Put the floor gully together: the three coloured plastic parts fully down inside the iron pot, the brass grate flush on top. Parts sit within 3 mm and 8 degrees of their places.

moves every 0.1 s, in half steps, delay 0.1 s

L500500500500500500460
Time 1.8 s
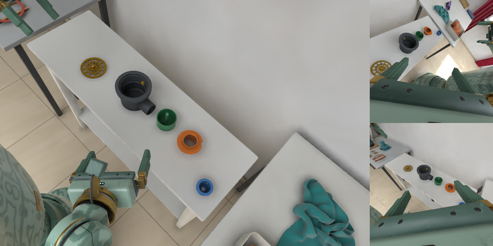C563 R480642302512554583598479500110e495646195 L422644391564563456476462411110e342664398

R502498493 L505498497500500500460
R507494486 L515498494502502501460
R515490469 L534510489506504500466
R524486450 L556530484508508500500
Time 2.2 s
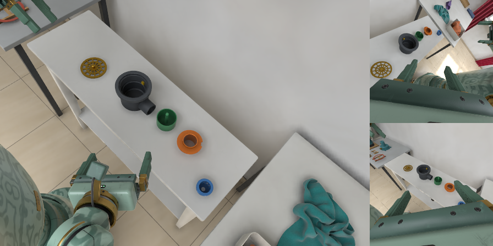C563 R481641300512554583598479500110e494646194 L424644390563564456475463410053e342663399

R532482434 L573548479511510501500
R540478422 L581560477513510503500
R540478422 L585566476513510501500
R536480431 L585568476513510501500
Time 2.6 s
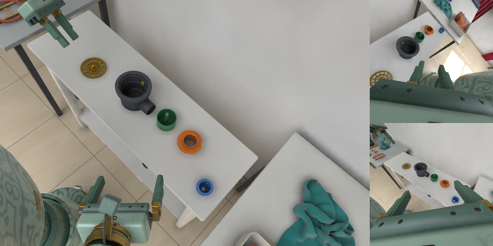C563 R489637285512554584598479499110e486645179 L440655386559569457469469410036e346658403

R526486450 L577564480512508499500
R515492471 L566556483510508499500
R508494483 L556548485510508499500e531358523
R504496491 L557548489510506499500e561320511
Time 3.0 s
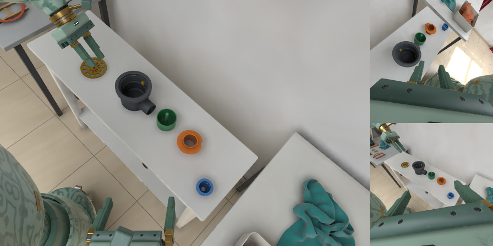C563 R493635276512554584598479499110e478642168 L455668381555572458463476410036e353642409

L569556486512506499500e598346502
R499500498 L580564481512506499500
L584570480512508499500
R500498500 L583570478512510497500
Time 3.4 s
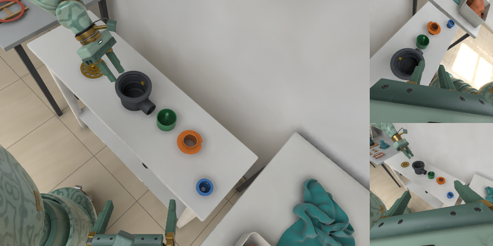C563 R494634275512554583598479499110e477642168 L470680377552576461458483411036e372612410

L585568476514510496500
L587566475514508498500
L587566477514508498500
L585562478514508498500
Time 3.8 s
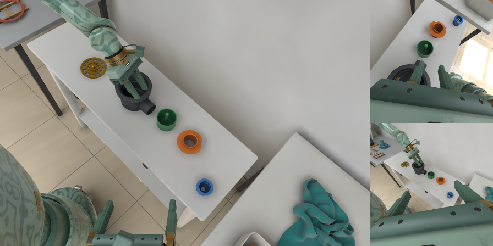C563 R494634275512554583598479499110e477642167 L489695372549580465452492413036e399611407

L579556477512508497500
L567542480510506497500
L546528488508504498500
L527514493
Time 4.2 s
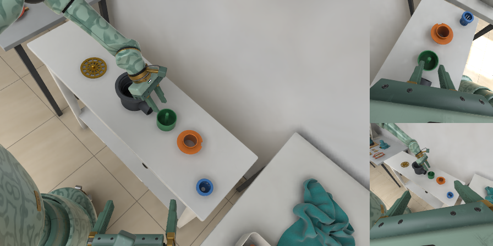C563 R494634275512554583598479499110e477642167 L504706368548582469447498415036e419619399

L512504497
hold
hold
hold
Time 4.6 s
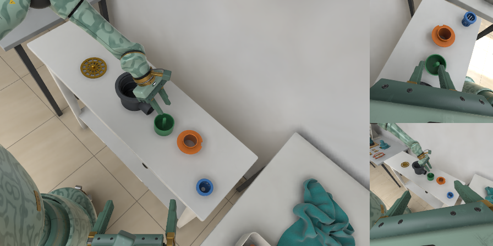C563 R494634275512554584598479499110e477642167 L506707367548582469447500415036e422620397

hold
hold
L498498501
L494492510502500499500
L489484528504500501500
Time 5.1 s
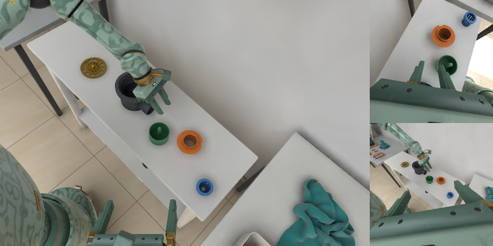C563 R494634275512554584598479499110e477642167 L506707367548582469447500415036e422620398

L482472548507498502500
L470460568509494502500e456474522
L459448583511492503500e442466523
L447440592514490505500e432464524
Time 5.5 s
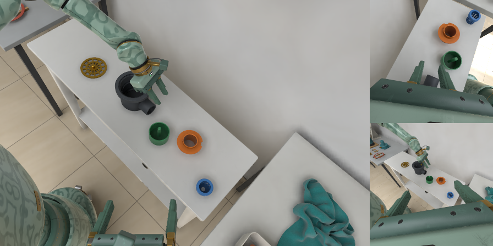C563 R494634275512554584598479499110e477642167 L503702377548584474448503414036e416616401

L434436598514488505500e417462524
L422434599512486505500e407466522
L411436593508486506500e396478521
L402442583506484507500e389492518
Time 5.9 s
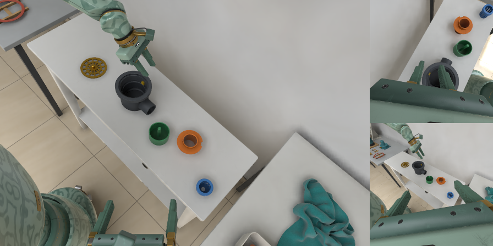C563 R494634275512554584598479500110e477642167 L490688397548587486456510411036e398608406

L398450570504484507500e386510515
L400462551500486506500
L407474530495488503500
L418484511492490502500e408556503
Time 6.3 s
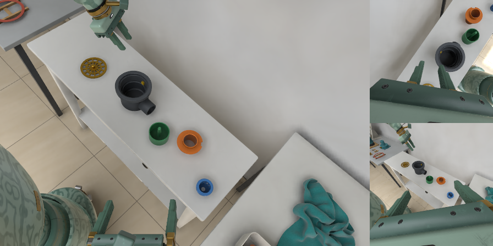C563 R494634275512554584598479500110e477642167 L469678413546588493465511407036e374610410

L434494492490494503500e426572503
L452500475490498501500
L469502460489502499500
L485502450489504497500e481588497
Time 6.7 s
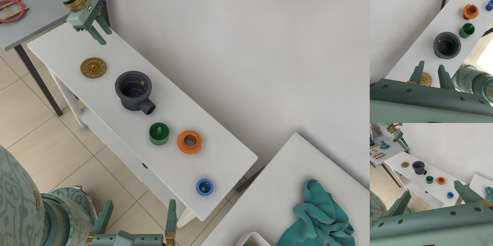C563 R494634275512554584598479500110e477642167 L455675412547588490470505405036e357625410

L498500445491508496500e495586497
L510494442492510494500e512582497
L517488440494512493500e524570498
L518488442495512495500e532562498
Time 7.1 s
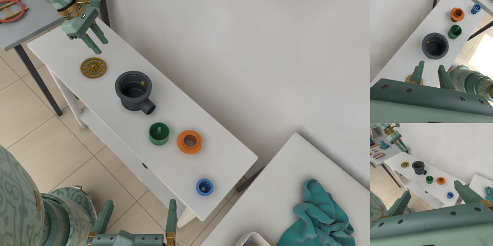C563 R494634275512554584598479499110e477642167 L454675401550585482465500406036e356643410

L520484449497510495500e534550497
L518484456498510494500e532540498
L515486463498508494500e526532497
L512490474499506496500e520520499
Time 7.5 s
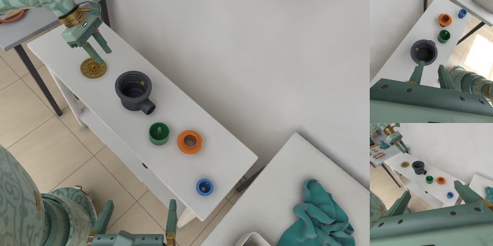C563 R494634275512554583598479499110e477642167 L457672390551582476458500409036e362654409

L507494486e512510499
hold
hold
hold
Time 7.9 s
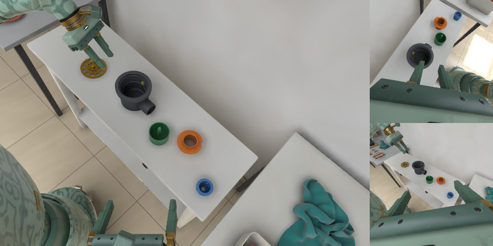C563 R494634275512554584598479499110e477642167 L459671387552581474455500410036e366657409

L507498494500502500500
L515500488
L531512475500502500500
L546528461500502500500
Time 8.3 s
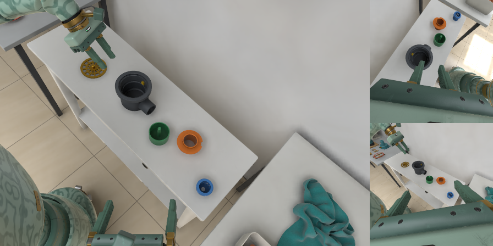C563 R494634275512554584598479499110e477642167 L461671385552582474455500411036e368658409

L558544452500504500500
L563552449500504500500
L565556448502504499500
L565558446502506499500
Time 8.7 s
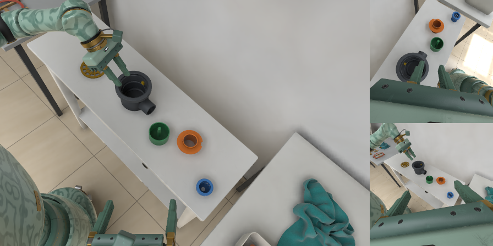C563 R494634275512554583598479499110e477642167 L474681375550582472452499412036e381665407

L565560446e563548465
L563562449500504500500e560548460
L563562449500504500500
L563560449499506498500
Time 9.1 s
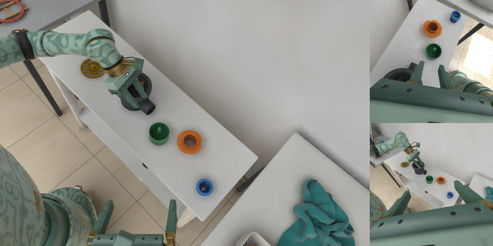C563 R494634275512554583598479499110e477642167 L488694364548582471449499414036e395675399

L556556452
L548548461502502499500
L532534473502502499500
L518520483
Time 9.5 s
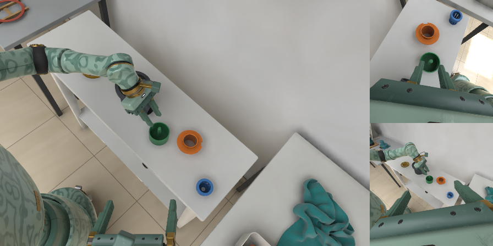C563 R494634275512554583598479499110e477642167 L499705354548583470446500416036e405681391

L508510492
hold
hold
hold
hold
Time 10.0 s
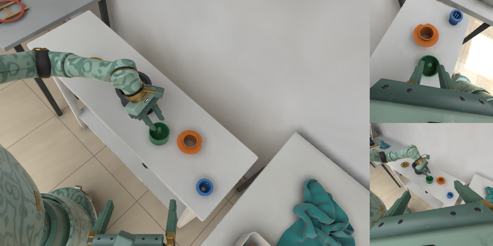C563 R494634275512554584598479499110e477642167 L501707353548582469446500416036e408682389

hold
L504506499
L507514496
L509526494
L509532496
L506532498
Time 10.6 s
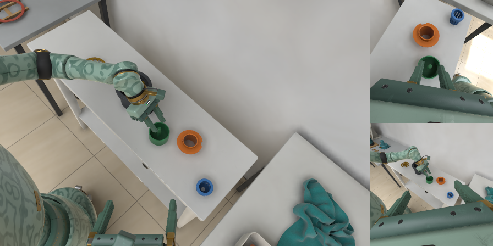C563 R494634275512554584598479499110e477642167 L502710352548582469446500416036e408683387

L503526497
L501520498
L500514500
L498508501
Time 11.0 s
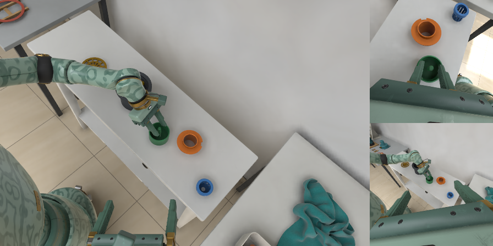C563 R494634275512554584598479499110e477642167 L504716352548582469446500416036e408685385

hold
hold
L500500500500500500464
hold
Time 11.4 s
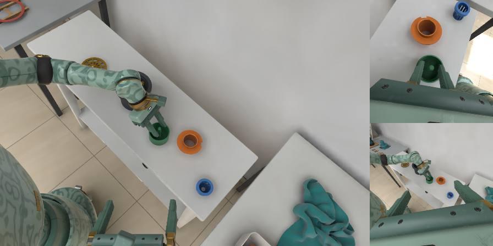C563 R494634275512554584598479499110e477642167 L504718352548582469446500416036e408686385

hold
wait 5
L498496501
hold
hold
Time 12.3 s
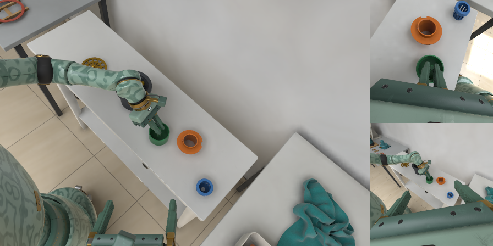C563 R494634275512554584598479499110e477642167 L504718352548582469446500416011e408686385

hold
L500488500
L498474501500498500500
L497452505500492500500
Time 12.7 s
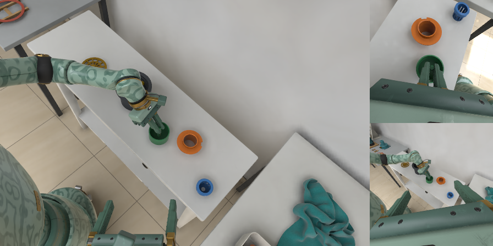C563 R494634275512554584598479499110e477642167 L504716352548582469446500416011e408685385

L494432510500484500500e503470526
L485418521500478500500
L477414533500476500500e491452544
L469420547498474501500e480448549
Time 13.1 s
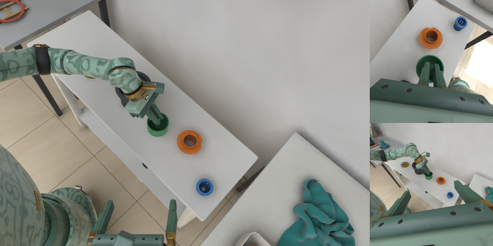C563 R494634275512554584598479499110e477642167 L501701355552582476458500409011e408680390

L459430558498474501500
L452446570500474500500
L446464578501474502500
L443482581501474502500
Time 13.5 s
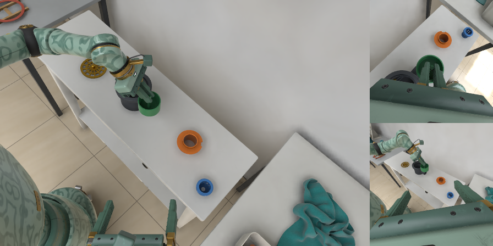C563 R494634275512554584598479500110e477642167 L493688368556582486476500403011e401670400

L443496581500474500500
L449508575500476500500
L456512563501480502500
L470512545501486502500
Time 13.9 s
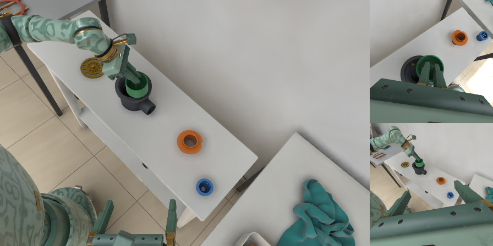C563 R494634275512554584598479500110e477642167 L481688385557582496494500400011e386666406

L480508528500490500500
L489504515
hold
hold
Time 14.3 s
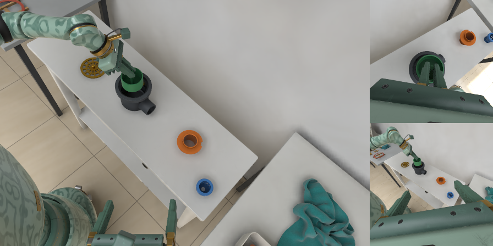C563 R494634275512554584598479499110e477642167 L478689390557582500500500400011e379665407

hold
L502508501
L503520503
L502536501
L500548500e493526487
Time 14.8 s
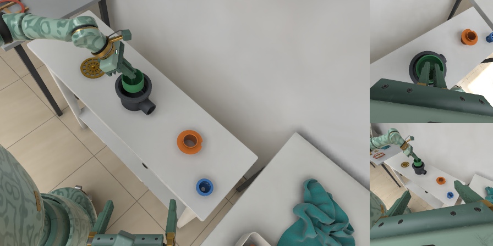C563 R494634275512554584598479499110e477642167 L479692391557582500500500400011e379666407

L498554499
L498556499
L498554501
L498550501
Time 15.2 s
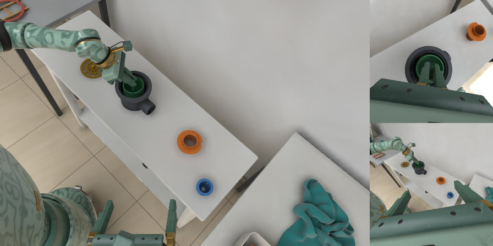C563 R494634275512554584598479499110e477642167 L479704390557582499500499400011e377671404

L498542501
L499534498
L499526498
L498520499
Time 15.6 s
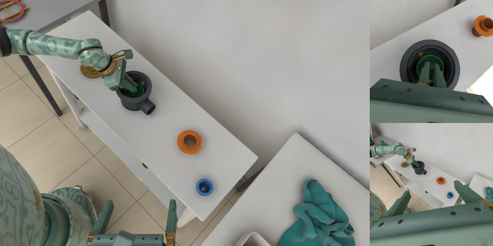C563 R494634275512554584598479499110e477642167 L479713391557582499500499400011e376675402

L498514501
L498508501
L500504500
hold
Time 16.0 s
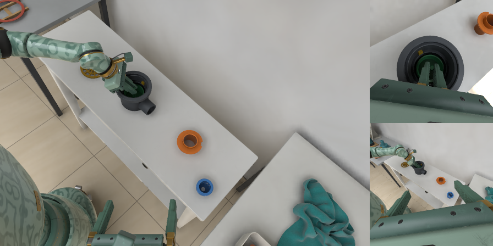C563 R494634275512554584598479499110e477642167 L478716391557582500500500400011e376676401

hold
L499500498500500500517
hold
hold
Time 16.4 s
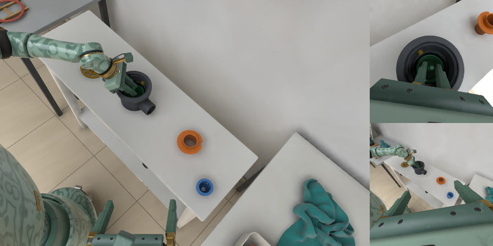C563 R494634275512554584598479499110e477642167 L479716390557582500500500400028e376676401

hold
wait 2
L498488501
L498472501
L500454500
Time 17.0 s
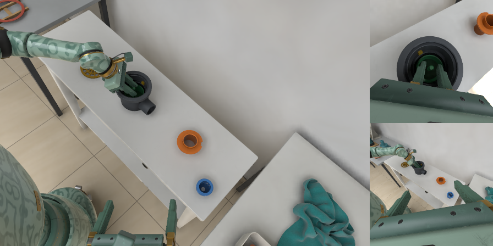C563 R494634275512554584598479499110e477642167 L478714391557582500500500400028e376676401

L504440499
L512444491501504504500
L523454477502510506500
L545468457501516510500
